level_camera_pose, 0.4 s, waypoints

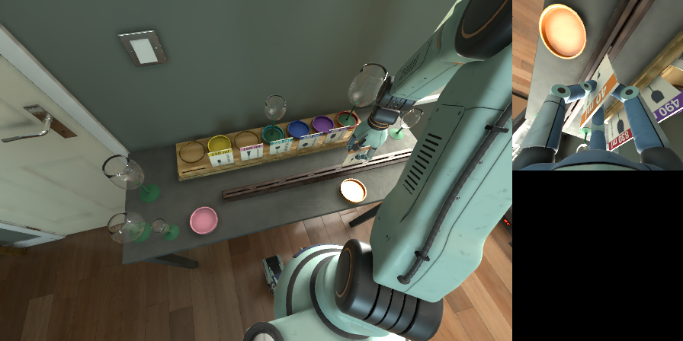R 354 614 389, 2 100 -7, -24 7 97, 0, tips 0 -9 145, 5 3 145, -4 3 146. Base. Head -14 62. Camera 718, 0 88 47, 100 0 0
R589654347502600493476507597000t500500500i500500500m500500500 B500500500 E500500

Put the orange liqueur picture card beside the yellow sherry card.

R550647341502600494476506597046t500531477i464479461m536479460 E501500
